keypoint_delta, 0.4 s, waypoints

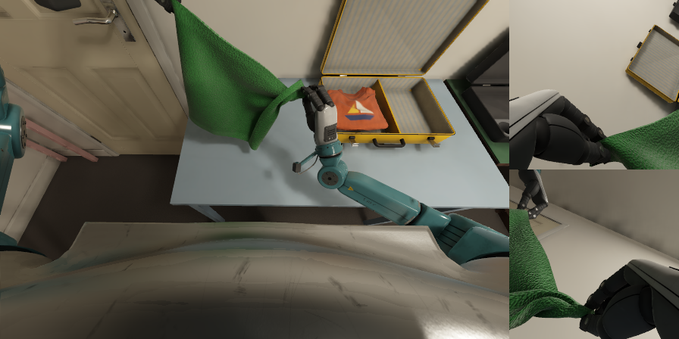R 129 316 352, -36 -2 93, 1 -100 -2, 0, tips 15 42 124, 21 56 125, 5 49 123. L -139 135 361, 16 88 45, -52 46 -71, 0, tips 16 -40 126, 23 -54 127, 4 -49 126. Base. Head 1 66. Camera 554, 0 91 41, 100 0 0

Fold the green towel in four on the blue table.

R476504504497537493494537498t502512495i499490496m499499500 L534466494490498509497494513t501480493i497514495m501506497 B500500500
